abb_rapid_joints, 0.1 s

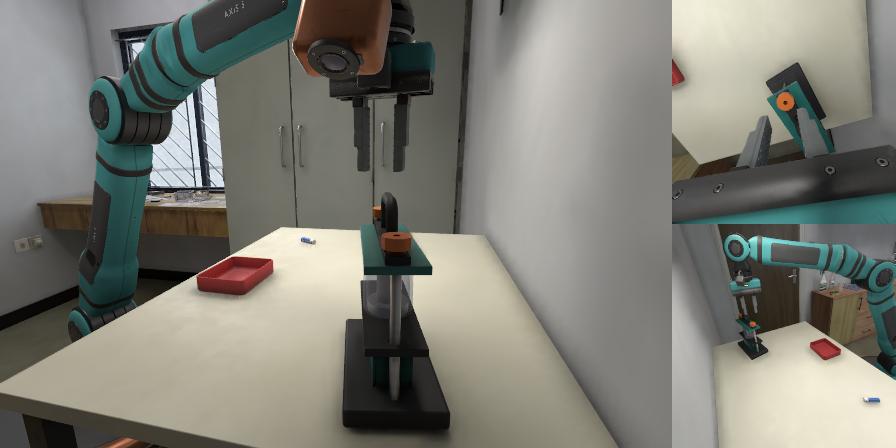R joints 11 23 58 0 99 78, 858 -156 1073, 0 0 -100, 100 1 0, 32. Camera 961 -565 1090, -36 91 -22, 93 36 -2
MoveAbsJ [11.1,23.0,57.7,0.1,99.2,78.1], vmax, fine, tool0;
g_MoveTo 31.8;

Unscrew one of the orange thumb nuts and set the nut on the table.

MoveAbsJ [11.1,23.1,57.7,0.1,98.7,78.7], vmax, fine, tool0;
